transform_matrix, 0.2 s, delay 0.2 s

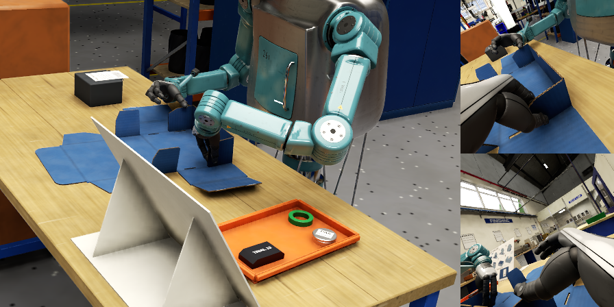R 392 -124 94, 7 99 -14, 91 -1 42, 65, tips 21 9 124, 21 89 125, 4 89 125. L 385 119 28, -31 -1 -95, -2 100 0, 0, tips 16 -39 124, 21 -51 125, 6 -51 125. Base. Camera 1207 1557 765, -48 -78 -40, -87 48 9
right matrix: -0.410 0.910 0.070 0.392 0.156 -0.006 0.988 -0.124 0.899 0.415 -0.139 0.094; gripper: 0.065; thumb: 0.021 0.009 0.124; index: 0.021 0.089 0.125; middle: 0.004 0.089 0.125
left matrix: -0.949 -0.021 -0.314 0.385 -0.019 1.000 -0.009 0.119 0.315 -0.003 -0.949 0.028; gripper: 0.000; thumb: 0.016 -0.039 0.124; index: 0.021 -0.051 0.125; middle: 0.006 -0.051 0.125
base: 0.000 0.000 0.000

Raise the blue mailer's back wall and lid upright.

right matrix: -0.417 0.906 0.072 0.392 0.160 -0.005 0.987 -0.121 0.895 0.423 -0.143 0.090; gripper: 0.075; thumb: 0.007 -0.001 0.122; index: 0.022 0.090 0.125
left matrix: -0.952 -0.021 -0.307 0.384 -0.020 1.000 -0.007 0.120 0.307 -0.001 -0.952 0.022; gripper: 0.001; thumb: 0.017 -0.056 0.118; index: 0.020 -0.043 0.122; middle: 0.005 -0.043 0.121
